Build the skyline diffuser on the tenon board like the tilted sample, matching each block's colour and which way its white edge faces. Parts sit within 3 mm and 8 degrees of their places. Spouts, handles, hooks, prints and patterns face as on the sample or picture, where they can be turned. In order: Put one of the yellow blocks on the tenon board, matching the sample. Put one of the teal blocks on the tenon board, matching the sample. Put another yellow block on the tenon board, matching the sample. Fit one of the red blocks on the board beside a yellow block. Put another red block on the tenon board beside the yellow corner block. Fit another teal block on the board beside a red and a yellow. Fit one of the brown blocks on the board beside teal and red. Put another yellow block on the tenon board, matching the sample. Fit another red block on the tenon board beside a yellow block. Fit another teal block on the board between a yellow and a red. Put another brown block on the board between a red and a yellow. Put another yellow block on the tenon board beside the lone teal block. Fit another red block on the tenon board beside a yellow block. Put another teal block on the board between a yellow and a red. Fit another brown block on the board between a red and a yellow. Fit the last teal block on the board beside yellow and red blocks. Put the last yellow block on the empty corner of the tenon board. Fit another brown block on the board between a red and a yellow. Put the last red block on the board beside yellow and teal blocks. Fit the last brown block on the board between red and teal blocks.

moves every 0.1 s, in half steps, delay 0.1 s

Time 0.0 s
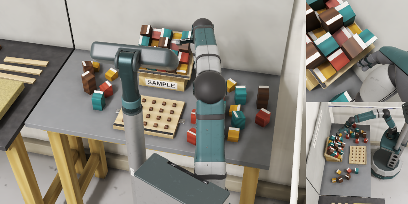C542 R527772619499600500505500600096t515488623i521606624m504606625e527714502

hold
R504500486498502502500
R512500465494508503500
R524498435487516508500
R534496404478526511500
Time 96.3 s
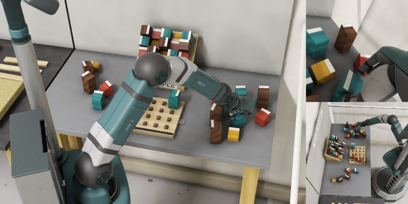C542 R565802565493596526597500526022t515521624i515572625m507544568e486695503

R492416503498496500500t501517496i502483496m500500497
R481390506498494500500m500501497
R460384513498492500500
R435398520498488500500
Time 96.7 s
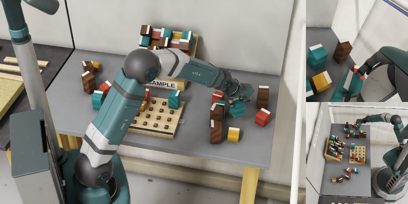C542 R562783566493597525596499529021t516522624i515571625m507545564e479689498

R408436529498482500500
R389474536498478500500
R378502539498474500500
R374512541498472500500
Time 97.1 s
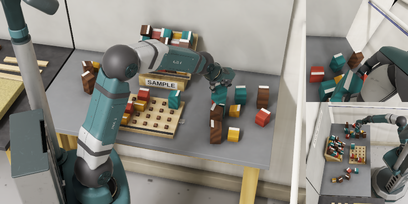C542 R543772572491597522591499541021t516522624i515571625m507545563e466681493

R372516542498472500500
R372516542498472500500
R372516542498470500500
R371516544498468500500
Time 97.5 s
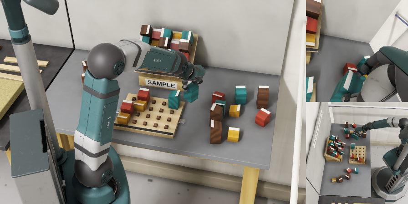C542 R517775579488598518581499558021t516522624i515571625m507545563e457678491

R370516544498468500500
R370516544498468500500
R370516542498468500500
R370516542498468500500
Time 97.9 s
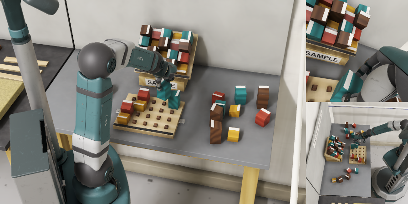C542 R492778587486598513566499575021t516522624i515571625m507545563e451677491

R370514542500468500500
R374514539500470500500
R400512530500476500500
R431510522500484500500
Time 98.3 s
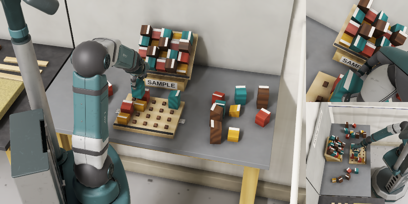C542 R470781594485598510550499587021t516522624i515571625m507545563e446678494

R462506513500492500500
hold
hold
hold
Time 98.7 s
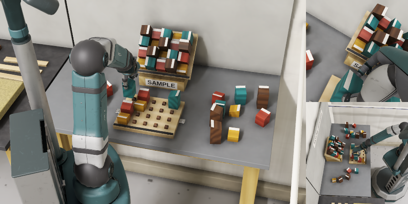C542 R461782597484598508543499590021t516522624i515571625m507545563e445678496

hold
hold
R498498500500500500500
hold
hold
R500500500
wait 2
R498506500502496498500
R498514498503494494500t500516497
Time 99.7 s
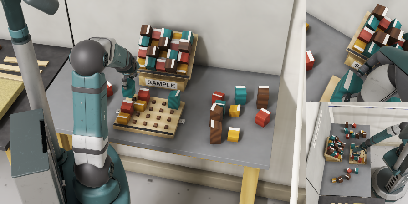C542 R460782597484598508543499590021t516522624i515571625m507545563e445678496

R498520498
R498524498
R500530500
R500532500
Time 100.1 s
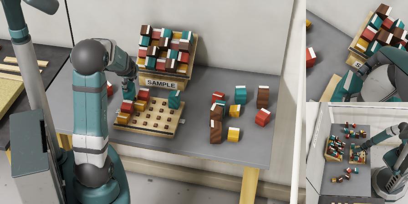C542 R460785596486599509541497591022t515521624i515571625m507545563e445679498

R500534498
R500534496
R502528498
R502520500
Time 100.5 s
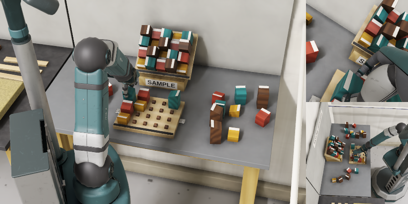C542 R460793596486599509541497591022t515521624i515571625m507545563e446680502

R500514500
R500510498
R500506498
hold
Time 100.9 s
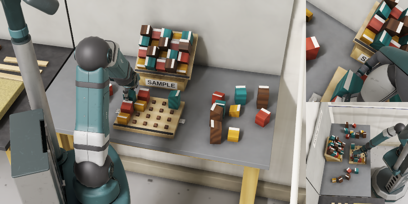C542 R460796596486599509541497591022t515521624i515571625m507545563e447681504

hold
R500504500t500508498i501491498
R500502500t501500500i500499500
R500500500t500498500i500502500
R500494500t500496500i500504500
R500472500t500494500i500507500m500499503
R500450502500498498500m500499506
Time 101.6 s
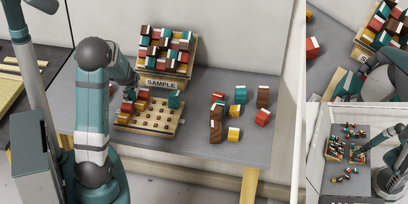C542 R460796596486599509541497591026t515519624i515574625m507545563e447681504

R502456512497488492500t500498500
R507480527492476483500i501501500m499500506
R509502539491470479500m499500505
R507512537492472481500m500500504
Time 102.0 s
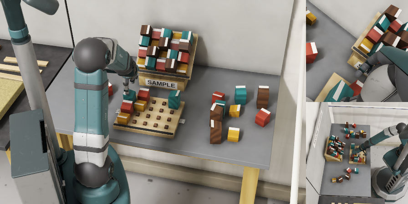C542 R462788600493600505530498595032t515515624i515579625m506544571e446680501

R505516523495484489500m500500503
R501518508499494496500
R500518500
R500518498
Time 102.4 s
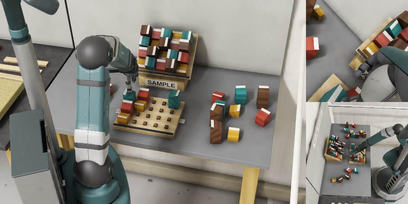C542 R463791604500600501520499598032t515514624i516579626m506544574e447683508

R502524498
R502528498
R502532496t500503500
R500532496
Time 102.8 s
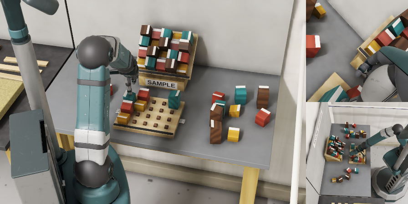C542 R463793604500600501520499598033t514513624i516579626m506544574e447684509

R500532496
R500528498t503501501
R500512500
R500496500t508501502
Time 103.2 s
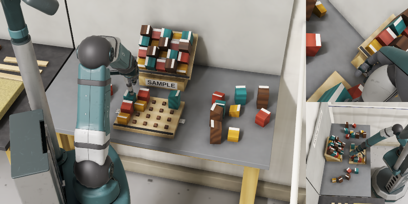C542 R463794604500600499519500598031t509515623i516579626m506544574e448684510

R500494500t509501502
R500496500t508501501
Rt506500500
Rt504500500
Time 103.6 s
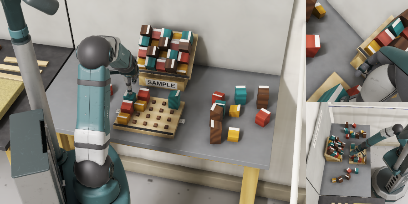C542 R463793604500600501520499598031t516515625i516579626m506544574e447684509

R500498500t504498500i500502500
R504482497500506504500t503498500
R515468490495514509500t501497500
R543468475489534521500t497498500
R568478458482556530500t496499500
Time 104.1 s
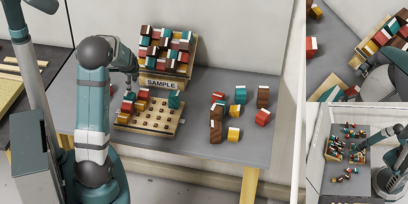C542 R464790603498600499524501597033t519514625i516581625m506544574e447682506

R581490452479568536500
R579498451479572536500t498500499
R576504453478574533500
R574504453478576533500
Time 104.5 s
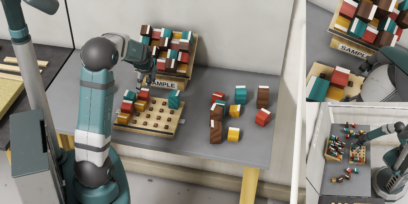C542 R477787594472596493561523576034t516513625i516581625m506544574e452682504

R572504453476578531500
R568504452476578529500
R566504452477578525500
R565504452475578523500
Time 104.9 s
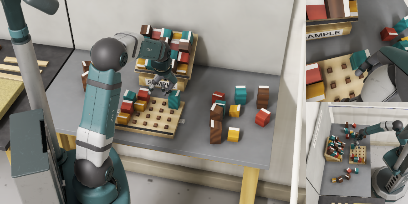C542 R490787585449586500583548528034t515513624i516581625m506544574e458684505

R562504453473578523500
R558504455471578521500
R556504457469578518500
R556502455468578516500
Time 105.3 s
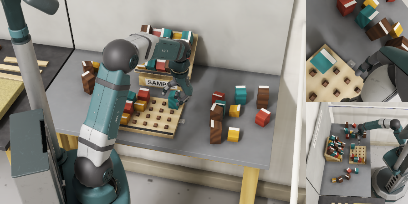C542 R501787577441580515577561478034t515513624i516581625m506544574e466687508

R554502456466576514500
R554502458462576511500
R554502458461576509500
R556500457459572507500
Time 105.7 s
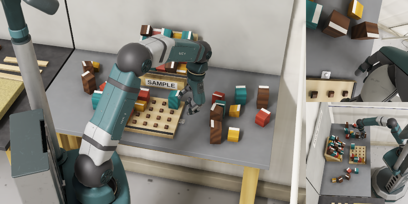C542 R515788567447579529538553424034t515513624i516581625m506544574e475693511

R560500457457570505500
R562500455455570504500
R566502454453566504500
R568502454455562502500
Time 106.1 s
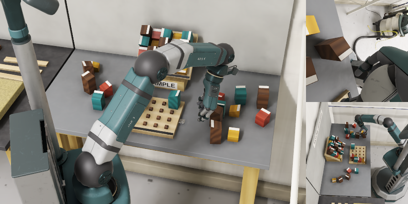C542 R528788557459587528490527404034t515513624i516581625m506544574e487703514

R555502463464546501500
R537500474476530501500
R518500488488514500500
hold
